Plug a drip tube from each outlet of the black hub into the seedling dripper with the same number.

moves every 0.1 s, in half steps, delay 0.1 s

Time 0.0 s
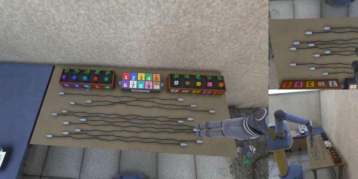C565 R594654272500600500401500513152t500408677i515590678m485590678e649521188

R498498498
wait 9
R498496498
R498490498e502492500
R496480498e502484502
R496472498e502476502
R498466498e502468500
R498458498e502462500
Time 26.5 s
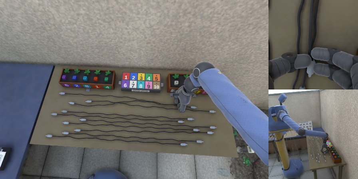C565 R576720329500600495500505600001t500485659i515505658m485511660e603594238

R481414491504504505500t500508496e531456480
R469404479508508509500t500509495e546444460
R453404468514514518500t500510494i500495497m500490496e556448434
R434414464521522523500t500512493i500494496m500489495
R414424468526526530500t500513492i500492496m500488494
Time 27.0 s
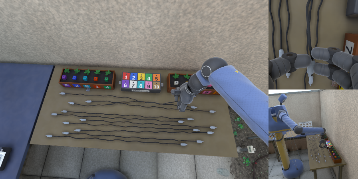C565 R567696324491600505508496600001t500485659i515506659m485511660e614583228

R400440476528528534500t500515491i500492495m500486493
R400458485528528534500t500516489i500491494m500485492
R404474494527526532500
R410484500526524530500
R415490500526524530500
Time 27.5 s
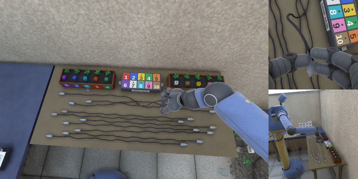C565 R541684321470590533536478591000t500486659i515504658m485511661e624579206

R422494501525524528500e508512459
R425498503525522526500e504516470
R425500504525522526500
R428500510524522524500
R429500514524522524500
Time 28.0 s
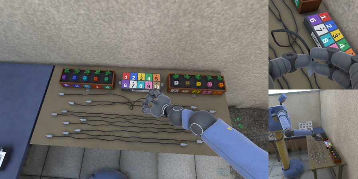C565 R520683323461572558560472575000t500486659i515504658m485511661e625583198

R432500519526522524500
R432502525526522524500
R435504535524522524500e462584508
R436506548525524526500e450596515
R439506566526526525500e433612521
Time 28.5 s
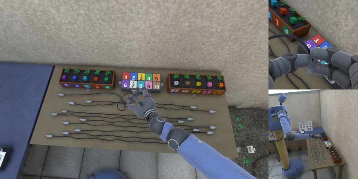C565 R502682332461548578579474555000t500486659i515504658m485511661e618601198

R447508582529528527500e417622525
R455512596530528528500e403624534
R469514608527528527500e395618540
R478518614525526522500e391604546
R480524614518518516500e396582552
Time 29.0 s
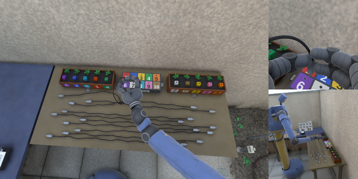C565 R491684358473519594594486530000t500486659i515504658m485511661e596631207

R483534601511512510500e407562552
R490548568506508504500e431542537
R494552536503504501500e453528523
R498546514e468520512
R499536503i500492495
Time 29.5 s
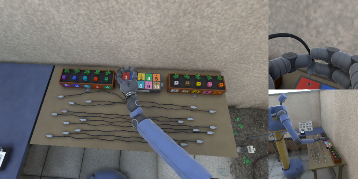C565 R489695378479510597597491522000t500486659i515504658m485511661e576646218

R497518499t500513492i500495497m500488494
Rt500509495i500497499m500490496
Ri500498499m500491496
hold
hold
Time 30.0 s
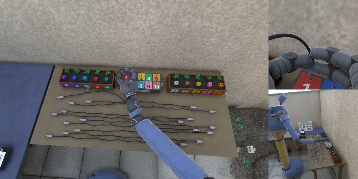C565 R489698379479510597597491522000t500485660i515504659m485511661e573647218

hold
hold
hold
hold
hold
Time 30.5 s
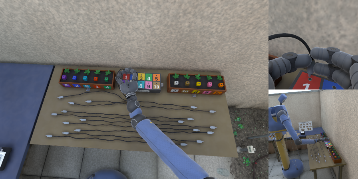C565 R489698379479510597597491522000t500485660i515504659m485511661e573647218

hold
hold
hold
hold
R500508500
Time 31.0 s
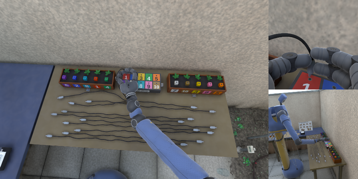C565 R489698379479510597597491522000t500485660i515505659m485511661e573647218

R503514501497500499500
R501514502
R500508504500502500500
R495504504
R497502503
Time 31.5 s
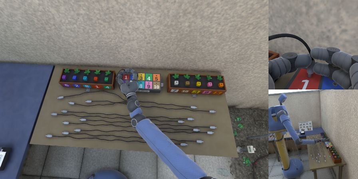C565 R489702380480511597597491521000t500485660i515505659m485511661e571648219

R498504501
R497506499
R498508496i500496498m500490496
R498508496t500511493i500495497m500489495
Rt500513492i500494496m500488494
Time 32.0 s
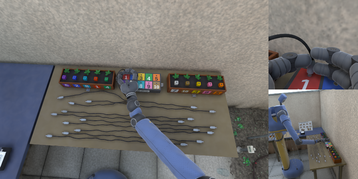C565 R489703380480511597597491521000t500485660i515504659m485511661e570649219

Rt500514491i500493495m500487493
Rt500515490i500492495m500485493
Rt500517489i500491494m500484492
R498508496
R498514496
R498518496
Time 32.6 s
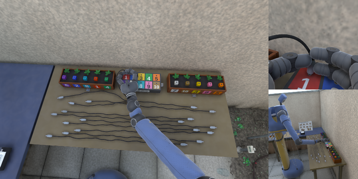C565 R489703380480511597597491521000t500486660i515504659m485511661e570649219

R498526495e491504504
R498530495
R499530494
hold
hold
R498516496t500514490i500494495m500486492
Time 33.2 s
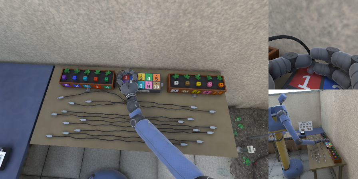C565 R489705380480511597597491521000t500486660i515504658m485511661e569650219

R498510496t500505495i500503499m500496496
R499506498t500495498i500514501m500506498
R498502496t500491500i500517502m500510500
R500498496t500490500i500517502m500511500
R499490498i500508501m500506501
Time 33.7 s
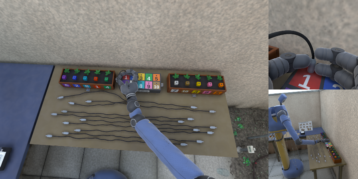C565 R489706380480512597597491521011t500482658i515514659m485516659e569650219

R497490497t500498500i500502500
R498492495t500501500
R502490479i500499500
R505484461
R510474439e543486464
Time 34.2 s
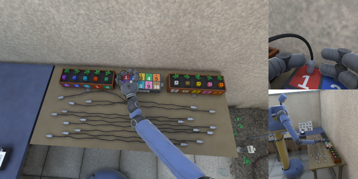C565 R490704378480511597597491521023t500477658i515522660m485522660e571649218

R516464423501498497500e557478451
R519452409499490483500e575468432
R519446400496482467500e592444431
R521438403497476458500e602418444
R521436408497470453500e604398459
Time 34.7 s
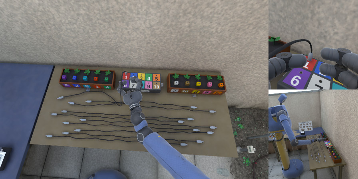C565 R494694356476516596594479528022t500477658i515522660m485522660e589641203

R515434410496464447500e603380472
R509428411498460442500e598368483
R479438426500456441500
R438456449503452442500
R413470471506450443500
